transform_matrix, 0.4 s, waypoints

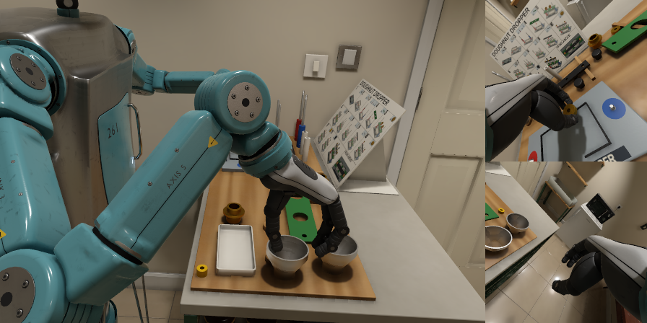R 469 -322 224, -1 -1 -100, 100 8 -1, 42, tips 15 18 124, 21 75 125, 4 75 125. L 429 429 75, 0 0 -100, -99 -11 0, 22, tips 15 -27 124, 21 -64 126, 4 -64 125. Base. Camera 373 -751 532, 3 91 -41, 100 0 7
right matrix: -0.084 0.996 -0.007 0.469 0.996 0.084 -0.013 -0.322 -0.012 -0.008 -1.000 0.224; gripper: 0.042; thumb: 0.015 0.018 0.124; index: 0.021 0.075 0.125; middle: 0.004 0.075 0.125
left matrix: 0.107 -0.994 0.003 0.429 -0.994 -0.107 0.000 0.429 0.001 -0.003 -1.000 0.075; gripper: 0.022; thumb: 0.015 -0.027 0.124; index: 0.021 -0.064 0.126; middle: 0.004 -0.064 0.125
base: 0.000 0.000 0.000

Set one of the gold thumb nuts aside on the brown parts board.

right matrix: -0.084 0.996 -0.007 0.468 0.996 0.084 -0.012 -0.322 -0.012 -0.008 -1.000 0.224; middle: 0.004 0.076 0.125
left matrix: 0.021 -1.000 0.006 0.410 -1.000 -0.021 -0.007 0.312 0.007 -0.006 -1.000 0.071; gripper: 0.008; thumb: 0.017 -0.046 0.119; index: 0.020 -0.051 0.122; middle: 0.004 -0.059 0.123
